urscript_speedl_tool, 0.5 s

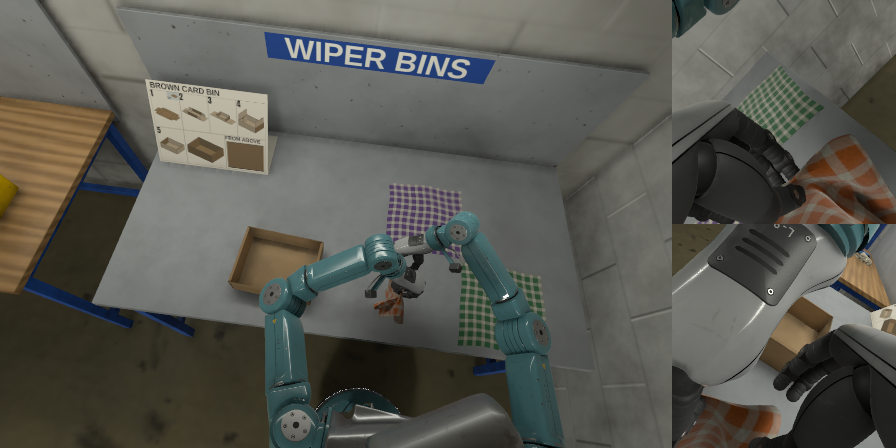R 223 940 337, -5 98 -21, -98 0 21, 47, tips 15 16 124, 21 78 126, 4 78 125. L 224 950 267, -6 100 1, -98 -6 19, 0, tips 16 -41 122, 21 -57 124, 4 -56 124. Base. Camera 1978, 4 90 44, 100 -5 0

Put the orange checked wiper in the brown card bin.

speedl(in_tool([0.000, 0.001, 0.043, 0.00, 0.00, 0.00]), a=5) # right
rq_move(150) # right
set_thumb([0.000, 0.007, 0.000]) # right
set_index([0.000, -0.008, 0.000]) # right
set_middle([0.000, -0.004, 0.000]) # right
speedl(in_tool([0.000, 0.000, 0.000, 0.00, 0.00, 0.00]), a=5) # left
rq_move(255) # left
set_thumb([0.000, 0.000, 0.000]) # left
set_index([0.000, 0.000, 0.000]) # left
set_middle([0.000, 0.000, 0.000]) # left
set_base([0.000, 0.000, 0.000])
